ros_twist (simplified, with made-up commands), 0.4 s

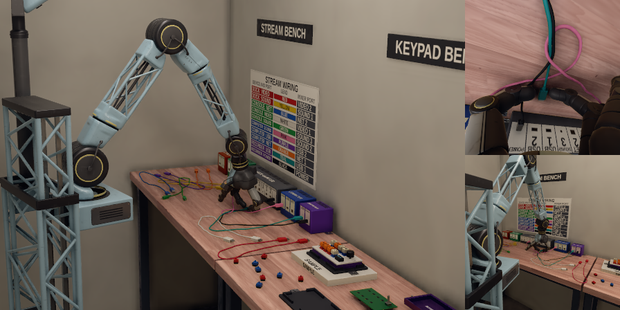R 676 -78 9, 26 8 -96, -6 100 7, 23, tips 0 -24 158, 30 125 157, 0 22 160, -30 122 160. Base. Camera -899 -2158 818, 57 79 -23, 81 -58 1

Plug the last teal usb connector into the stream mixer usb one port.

twist: {linear: {x: 0.000, y: 0.000, z: 0.000}, angular: {x: 0.00, y: 0.00, z: 0.00}}
gripper: {position: 0.013}
thumb: {thumb_x: 0.000, thumb_y: 0.013, thumb_z: -0.001}
index: {index_x: 0.000, index_y: 0.000, index_z: 0.000}
middle: {middle_x: 0.000, middle_y: -0.013, middle_z: 0.001}
ring: {ring_x: 0.000, ring_y: 0.000, ring_z: 0.000}
cmd_vel: {linear: {x: 0.000, y: 0.000}, angular: {z: 0.000}}
